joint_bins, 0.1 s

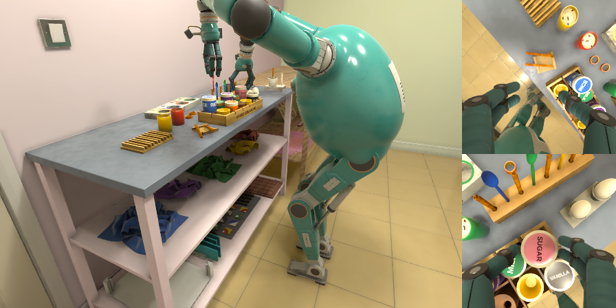R joints 139 36 -94 108 -83 85 41, 442 -1 943, 28 -21 -94, -55 -84 3, 61, tips 0 -40 145, 12 38 147, -12 38 147. L joints 123 107 -70 118 -63 105 2, 374 362 1061, 0 2 -100, 75 -66 -1, 61, tips 0 40 145, 12 -38 147, -12 -38 147. Torso joints 399. Base. Camera -127 1150 1167, 44 -80 -41, -88 -47 -3

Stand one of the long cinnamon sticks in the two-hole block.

128 128 128 128 128 128 128 123 128 128 128 128 128 128 128 128 128 143 129 111 128 127 126 127 123 128 128 128 128 128 128 128 128 128 128 128 128 128
